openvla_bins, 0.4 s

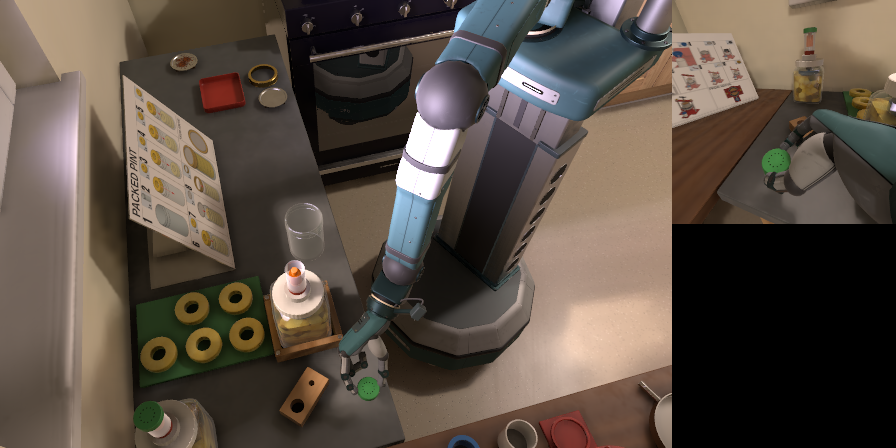R 59 304 992, 20 96 19, -97 22 -13, 23, tips 15 20 124, 16 72 125, 6 44 63. Base. Camera 1828, -2 -57 -82

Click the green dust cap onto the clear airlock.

116 72 83 128 133 136 21 128 128 128 128 128 128 128 128 128 128 128 128
